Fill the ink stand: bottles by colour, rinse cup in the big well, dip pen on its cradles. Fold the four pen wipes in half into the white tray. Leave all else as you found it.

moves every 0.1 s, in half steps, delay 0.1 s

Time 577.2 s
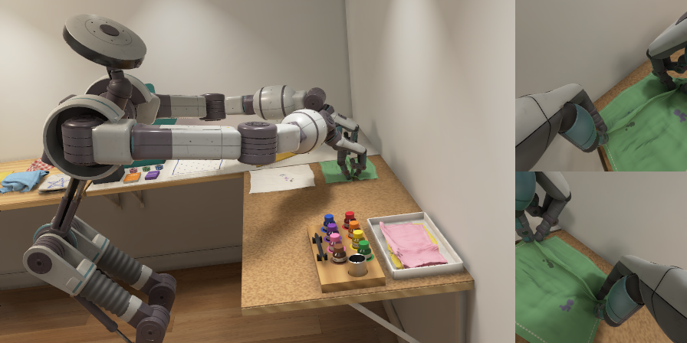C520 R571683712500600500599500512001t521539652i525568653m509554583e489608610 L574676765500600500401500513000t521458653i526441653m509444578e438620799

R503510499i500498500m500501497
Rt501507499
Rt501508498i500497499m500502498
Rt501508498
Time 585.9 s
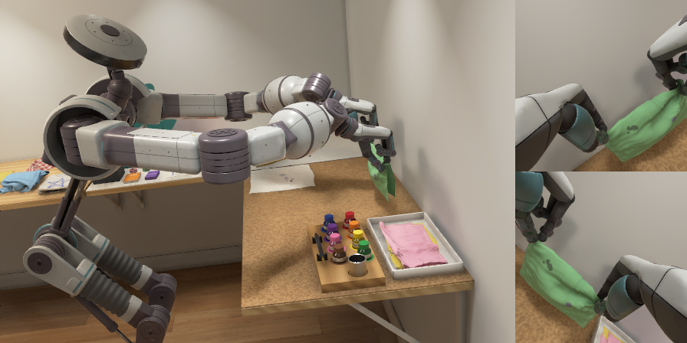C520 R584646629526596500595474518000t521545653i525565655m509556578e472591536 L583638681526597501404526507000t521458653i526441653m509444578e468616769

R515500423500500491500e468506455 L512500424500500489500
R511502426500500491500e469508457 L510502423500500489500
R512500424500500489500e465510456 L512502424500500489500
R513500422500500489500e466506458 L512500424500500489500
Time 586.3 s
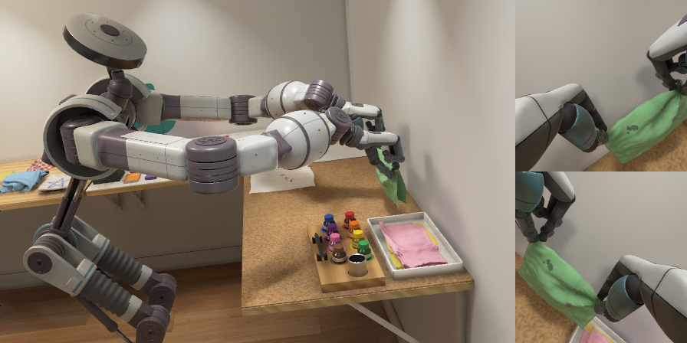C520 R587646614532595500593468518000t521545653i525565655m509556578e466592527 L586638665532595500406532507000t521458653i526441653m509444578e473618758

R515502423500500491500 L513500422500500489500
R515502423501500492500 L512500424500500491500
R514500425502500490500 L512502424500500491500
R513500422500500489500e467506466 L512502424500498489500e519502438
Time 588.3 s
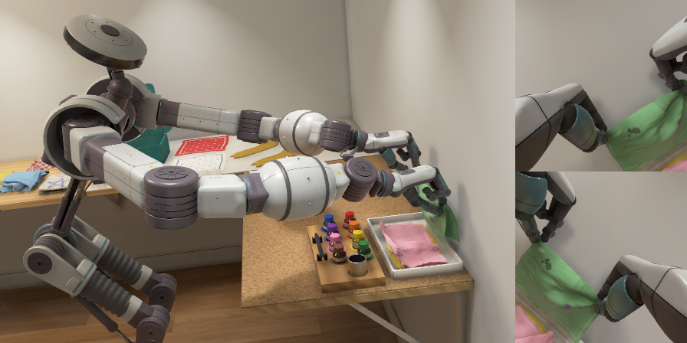C520 R601649552557582501581444518000t521545653i525565655m509556578e444600506 L600641604557582501418556507000t521458653i526441653m509444578e484621703

R508514493501502498500 L507514490
R505510494 L505512494501500498500
R502510495 L502508496
hold
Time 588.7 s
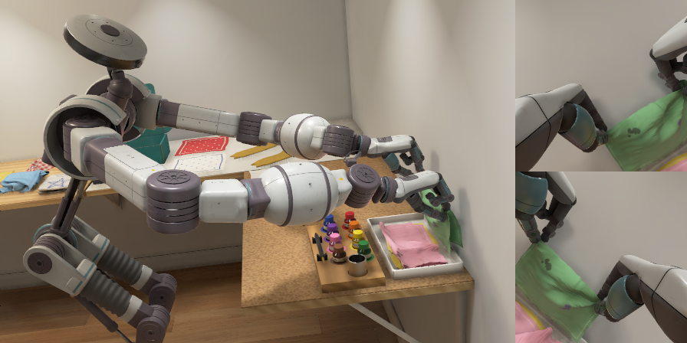C520 R602651551557582501581444517000t521545653i525565655m509556578e445603507 L601643602557582501418557507000t521458653i526441653m509444578e484622700

hold
L500500500
hold
hold
hold
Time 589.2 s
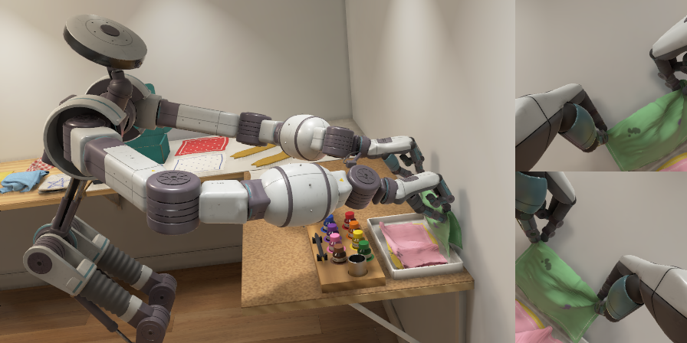C520 R602652551557582501581444517000t521545653i525565655m509556578e445603507 L601644602557582501418557507000t521458653i526441653m509444578e484622699

hold
hold
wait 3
L497500501
R496500500499498502500 L494500499499500502500
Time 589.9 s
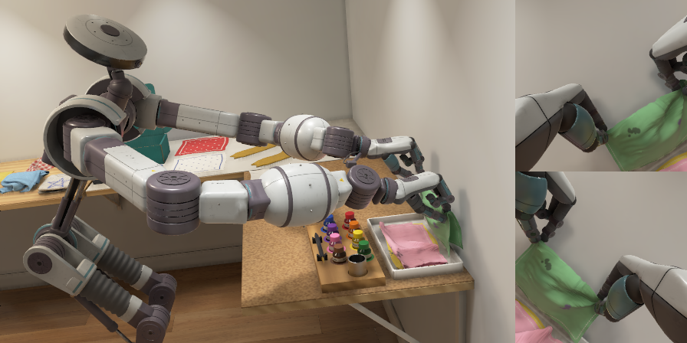C520 R602652551557582501581444517000t521545653i525565655m509556578e445603507 L601644602557582501418557507000t521458653i526441653m509444578e484622699

R491502500 L489502500
R488502501498500504500 L485502500498502504500
R487508501500500504500 L482504501500502504500e501498513
R487504501500500504500 L482504501500500504500
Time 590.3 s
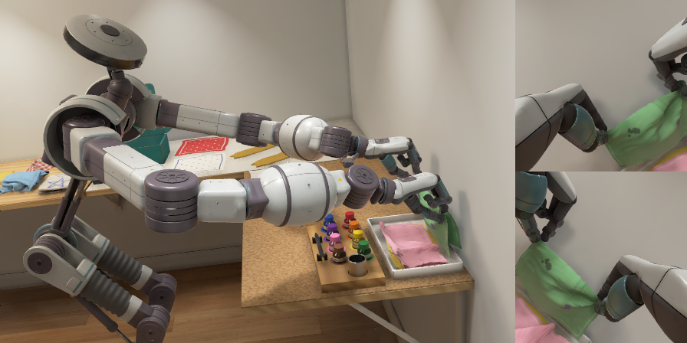C520 R601652551556583501581445518000t521545653i525565655m509556578e444602506 L599644602556583501417556507000t521458653i526441653m509444578e484623701

R487508501500500504500 L482508501500500504500
R487510501500500504500 L483512499499500506500
R488510501500500504500 L487512501
R491508500500500504500e499486497 L487510499500500504500
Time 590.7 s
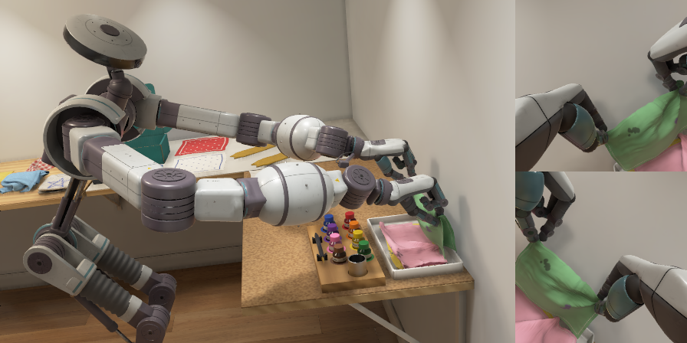C520 R598654551553584501583447518000t521545653i525565655m509556578e443601505 L595646602553585501416553507000t521458653i526441653m509444578e484624702

R494506499 L491508500
R494504499 L494504499
R496504500
hold
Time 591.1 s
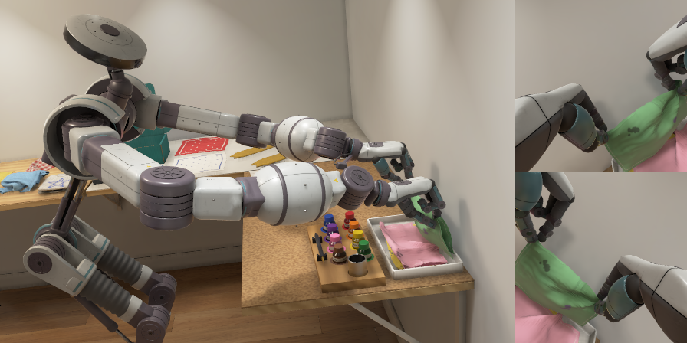C520 R596656551552585501584449518000t521545653i525565655m509556578e442599505 L593648602552586501415552507000t521458653i526441653m509444578e483625703

hold
hold
hold
hold
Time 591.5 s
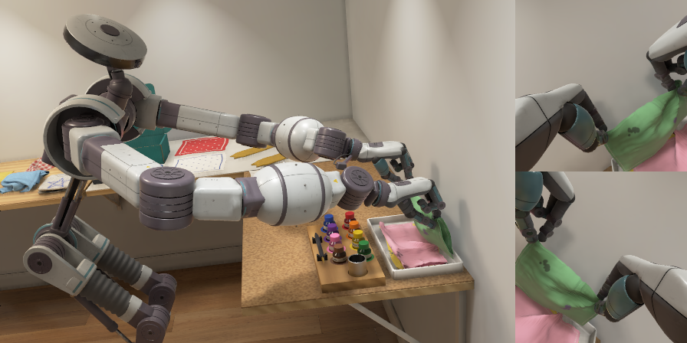C520 R596656551552586501584449518000t521545653i525565655m509556578e442600505 L593648602552586501415552507000t521458653i526441653m509444578e483625703

R500502500499500502500 L497504501
R498506499 L497508501499500502500
R498510499 L497512501
R496514498501500503500 L496516500499500502500
R496516500500500504500 L494522499501500503500
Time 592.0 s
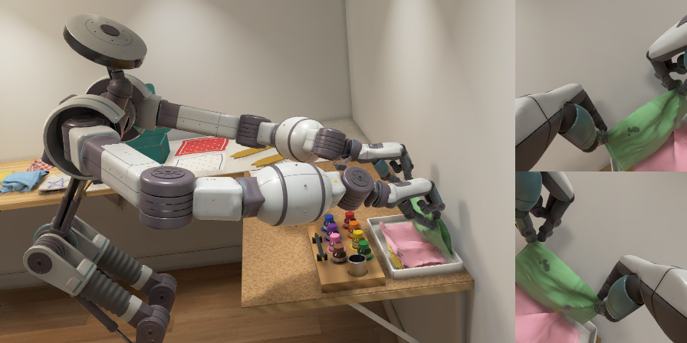C520 R596657551551586501584450518000t521545653i525565655m509556578e442600505 L593649602551586500414551507000t521458653i526441653m509444578e483626703

R494518499 L491526500500500504500
R491522500500500504500 L489526500500500504500e497506501
R489522500499500506500 L488526501499498506500e498504504
R489520500499500506500 L487524501499500506500
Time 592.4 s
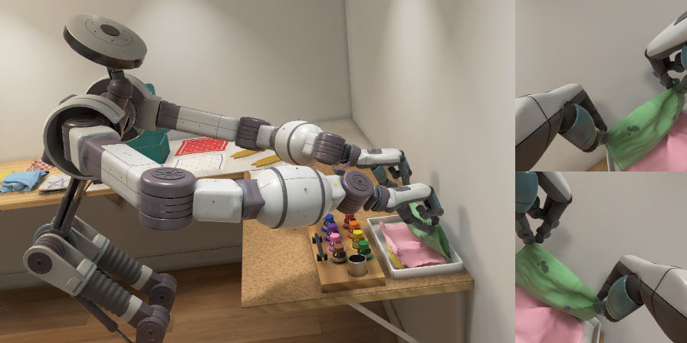C520 R594661551549587501586452518000t521545653i525565655m509556578e442600505 L591654602549587500413549507000t521458653i526441653m509444578e482628703

R487520499499500506500 L487528501499500506500
R487518499501500507500 L487526501501500507500
R487518501500500509500 L485524500500500509500
R485518500500500511500 L483524499500500511500
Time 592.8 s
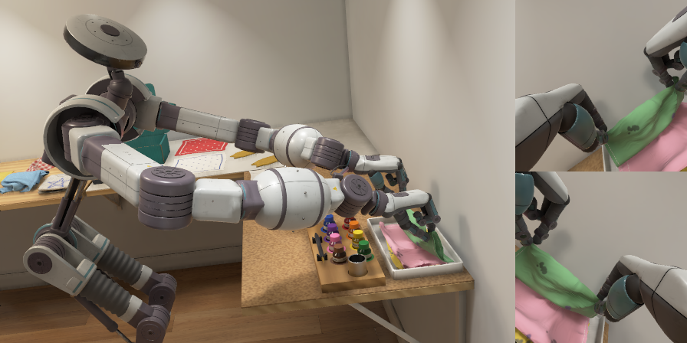C520 R592665550545589501588456518000t521545653i525565655m509556578e442599504 L588659602545589501411545506000t521458653i526441653m509444578e482630704

R485520500499500513500 L483524499499500513500
R487516501499500513500e509472504 L483524499501500513500
R485516500501500513500 L483524499501500513500
R483516499501498513500 L484524502500500511500
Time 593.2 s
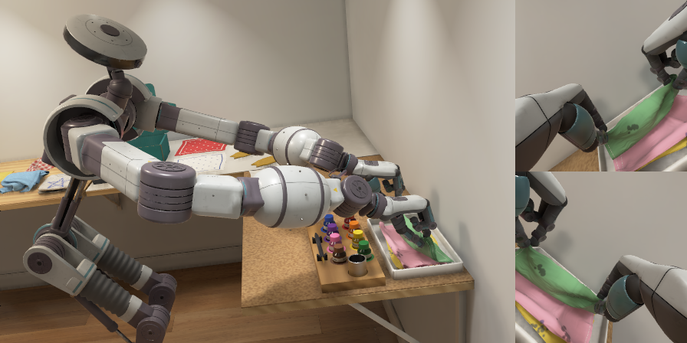C520 R588669550537593500591463518000t521545653i525565655m509556578e443595505 L584664602538593500407537506000t521458653i526441653m509444578e481632704

R483516499501500513500 L484522502499500513500e499500502
R483516499499500513500 L482522501501500513500
R484514502499500513500 L483520499501500513500
R482516501500500515500 L481522498500500515500
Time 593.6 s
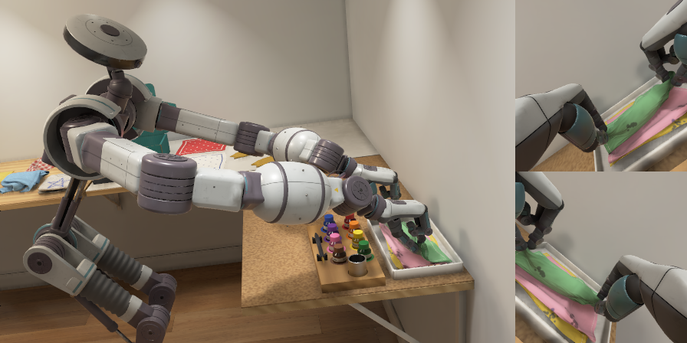C520 R584672550529596501594471518000t521545653i525565655m509556578e444591505 L581669602529596500405529506000t520458653i526441653m509444578e480632704

R484512502501500513500 L483520499500500515500
R483512499499500513500 L485518500499500513500
R485512500500500511500 L485518500500500511500
R487508501500500511500 L489514500500500509500
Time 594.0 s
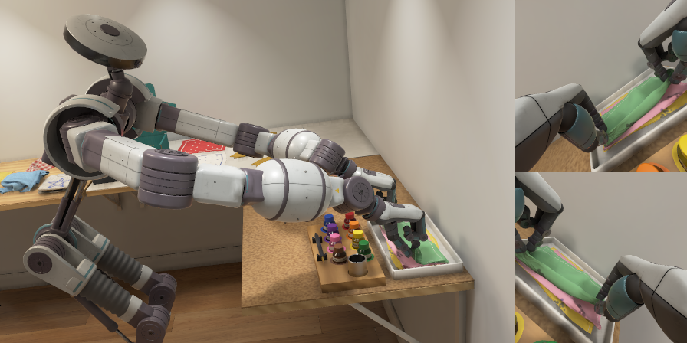C520 R580675550520598500596480518000t521545653i525565655m509556578e444589506 L577674602520598500402520506000t520458653i526441653m509444578e480634703

R491508500500500509500 L491512500501500507500
R494506499499500506500 L493508501500500504500
R495504498e504494502 L496506500500500504500
Re502492501 L498504499
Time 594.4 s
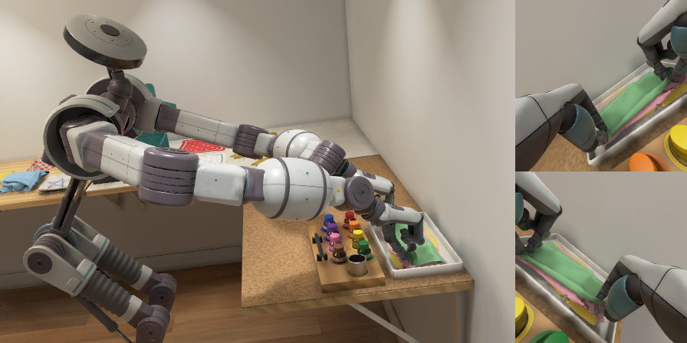C520 R578677550514599500597486518000t521545653i525565655m509556578e445588506 L574676602515599500401515506000t520458653i526441653m509444578e479635703

L498500499
hold
R500502500
hold
